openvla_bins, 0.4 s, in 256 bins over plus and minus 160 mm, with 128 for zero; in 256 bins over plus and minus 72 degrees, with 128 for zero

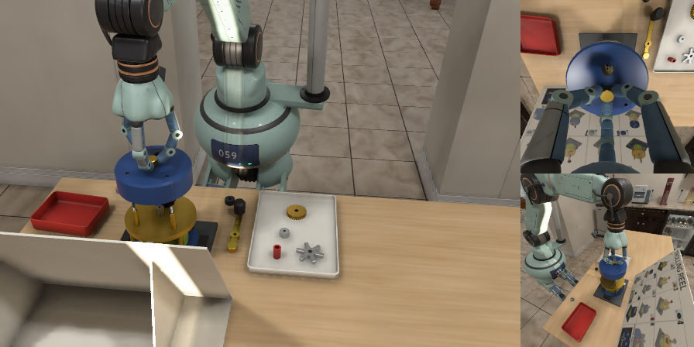R -185 -26 816, -1 82 57, 81 34 -48, 16, tips 0 -16 145, 14 8 146, -13 7 146. Base. Camera 661, 0 -82 -57

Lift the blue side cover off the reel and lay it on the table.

139 98 109 128 126 127 2 128 128 128 128 128 128 128 128 128 128 128 128
